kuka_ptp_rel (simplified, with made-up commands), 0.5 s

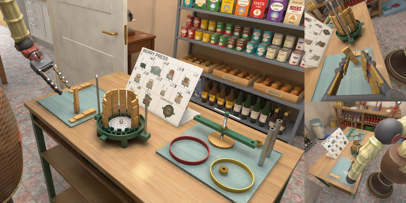R joints -69 46 32 81 -49 65 1, 377 373 145, 49 -62 -61, -87 -40 -28, 36. Torso joints 393. Base. Camera 314 -773 678, 37 79 -48, 91 -40 4

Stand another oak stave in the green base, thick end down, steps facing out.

PTP_REL {A1 13.80, A2 -15.15, A3 0.58, A4 9.28, A5 19.02, A6 -20.87, A7 -0.46}
GRIP(24.2)
